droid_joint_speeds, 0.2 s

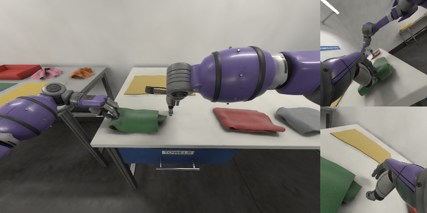R joints 137 29 -104 110 57 -79 95, 571 -50 854, 4 0 -100, 99 -14 4, 49, tips 15 15 124, 21 79 125, 4 79 125, -12 79 122. L joints 83 50 -39 74 130 -83 -80, 537 202 834, 0 -54 -84, 0 84 -54, 3, tips 14 -40 123, 22 -58 125, 4 -58 125, -13 -54 122. Torso joints 279. Base. Head 0 40. Camera 209 0 1170, 76 0 -65, 0 -100 0

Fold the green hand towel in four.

[-0.04, -0.13, 0.06, -0.03, 0.14, -0.04, -0.02, 0.48, 0.000, 0.000, 0.000, 0.000, 0.000, 0.000, 0.000, 0.000, 0.000, 0.000, 0.000, 0.000, 0.00, 0.00, 0.00, 0.00, 0.00, 0.00, 0.00, 1.00, 0.000, 0.000, 0.000, 0.000, 0.000, 0.000, 0.000, 0.000, 0.000, 0.000, 0.000, 0.000, 0.000, 0.000, 0.000, 0.00, 0.00, 0.00]
